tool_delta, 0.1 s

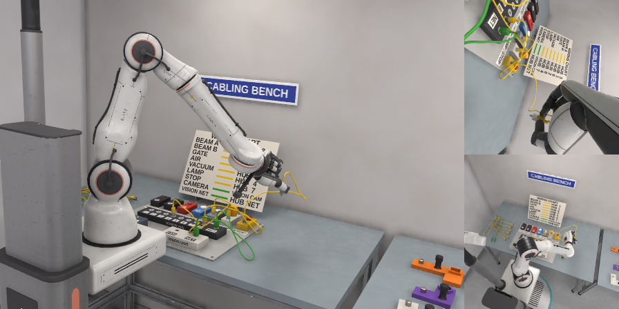R 206 451 1496, 80 51 30, -34 -1 94, 0, tips 28 51 154, 26 80 157, 9 64 88, -14 61 79, -31 60 71. Base. Camera 671, 1 22 97, 100 -6 0

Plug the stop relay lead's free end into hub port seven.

R500501500500500500499t501511495i501492496m500500500r500500500l501500500 B490560501
